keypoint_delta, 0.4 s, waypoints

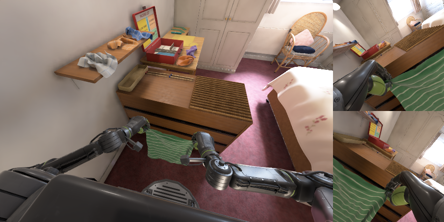R 138 523 241, -13 92 36, 19 -34 92, 0, tips 15 45 122, 21 56 125, 4 56 124, -13 52 122, -28 54 109. L -105 522 318, 26 92 30, -34 38 -86, 0, tips 14 -41 123, 21 -52 126, 4 -52 124, -13 -47 121, -28 -49 109. Base. Head 12 50. Camera 1316, 0 77 64, 100 0 0

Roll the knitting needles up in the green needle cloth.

R501505542499502491499503492t502510496i500492497m500498499r500500500l500500500 L500504546495503488495505489t502494498i499506498m500501499r500500500l500499500 B500500500 E499500
